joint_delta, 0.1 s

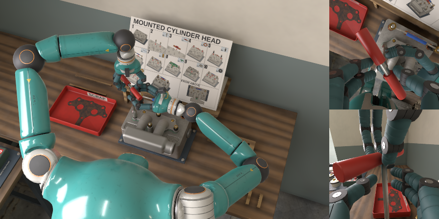R joints 58 43 -47 108 124 -22 32, 448 90 297, 11 99 1, 99 -11 0, 22, tips 0 -20 145, 12 19 147, -12 19 146. L joints 129 55 -95 96 -59 86 -10, 447 98 340, 0 0 -100, 30 -95 0, 30, tips 0 24 145, 12 -26 146, -12 -21 145. Torso joints 471. Base. Camera -427 -299 1531, 55 17 -82, 27 -96 -2

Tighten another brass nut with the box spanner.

R503502499502499502503500t500501500i500500500m500500500 L536500448501526472756490t500495499i500504500m500501500 T499 B500500500
